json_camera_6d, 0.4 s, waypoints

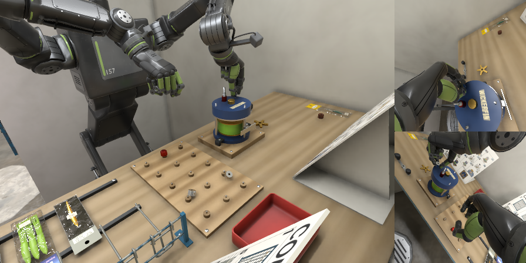R -89 -98 661, 6 86 50, 91 15 -38, 13, tips 18 27 106, 18 67 108, 6 43 74, -10 40 66, -22 39 60. L 121 -129 732, 7 87 49, -48 46 -74, 7, tips 15 -35 124, 23 -56 124, 6 -58 124, -10 -43 56, -22 -42 51. Base. Camera 408, -7 -87 -49
{"right": {"position": [-0.089, -0.098, 0.661], "rotation": [0.398, -0.481, 0.781, 0.915, 0.148, -0.375], "gripper": 0.013, "thumb": [0.018, 0.027, 0.106], "index": [0.018, 0.067, 0.108], "middle": [0.006, 0.043, 0.074], "ring": [-0.010, 0.040, 0.066], "little": [-0.022, 0.039, 0.060]}, "left": {"position": [0.121, -0.129, 0.732], "rotation": [0.873, 0.181, -0.452, -0.481, 0.464, -0.744], "gripper": 0.007, "thumb": [0.015, -0.035, 0.124], "index": [0.023, -0.056, 0.124], "middle": [0.006, -0.058, 0.124], "ring": [-0.010, -0.043, 0.056], "little": [-0.022, -0.042, 0.051]}, "base": [0.000, 0.000, 0.000]}

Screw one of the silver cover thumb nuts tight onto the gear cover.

{"right": {"position": [-0.089, -0.098, 0.661], "rotation": [0.398, -0.481, 0.781, 0.915, 0.149, -0.375], "gripper": 0.014, "thumb": [0.018, 0.026, 0.106], "index": [0.017, 0.068, 0.108], "middle": [0.006, 0.044, 0.074], "ring": [-0.010, 0.040, 0.066], "little": [-0.021, 0.039, 0.059]}, "left": {"position": [0.124, -0.127, 0.732], "rotation": [0.873, 0.184, -0.451, -0.482, 0.462, -0.744], "gripper": 0.000, "thumb": [0.017, -0.056, 0.116], "index": [0.022, -0.047, 0.121], "middle": [0.005, -0.046, 0.119], "ring": [-0.010, -0.043, 0.056], "little": [-0.021, -0.042, 0.051]}, "base": [0.000, 0.000, 0.000]}
